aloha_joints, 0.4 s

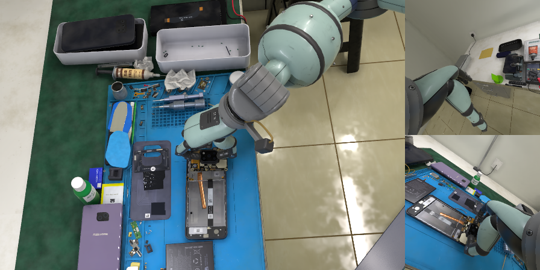R joints -27 65 34 114 42 -80 57, 411 -588 24, 2 4 -100, 67 -74 -2, 18, tips 17 24 107, 18 68 108, 6 45 62, -10 43 55. L joints 96 9 -66 78 55 -99 59, 626 -15 276, 0 0 -100, -100 0 0, 96, tips 15 12 123, 21 -106 124, 4 -106 125, -13 -107 122. Torso joints 259. Camera 644 -278 852, -28 -38 -88, -68 73 -10
[1.669, 0.162, -1.150, 1.369, 0.955, -1.732, 1.038, 1.00, 0.015, 0.012, 0.123, 0.021, -0.106, 0.124, 0.004, -0.106, 0.125, -0.013, -0.107, 0.122, -0.477, 1.129, 0.592, 1.987, 0.736, -1.389, 0.996, 0.19, 0.017, 0.024, 0.107, 0.018, 0.068, 0.108, 0.006, 0.045, 0.062, -0.010, 0.043, 0.055, 0.259]

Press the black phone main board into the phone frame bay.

[1.669, 0.162, -1.150, 1.369, 0.955, -1.732, 1.038, 1.00, 0.015, 0.012, 0.123, 0.021, -0.106, 0.124, 0.004, -0.106, 0.125, -0.013, -0.107, 0.122, -0.452, 1.093, 0.627, 1.925, 0.861, -1.360, 0.942, 0.03, 0.017, 0.026, 0.105, 0.018, 0.063, 0.106, 0.006, 0.045, 0.062, -0.010, 0.043, 0.055, 0.259]
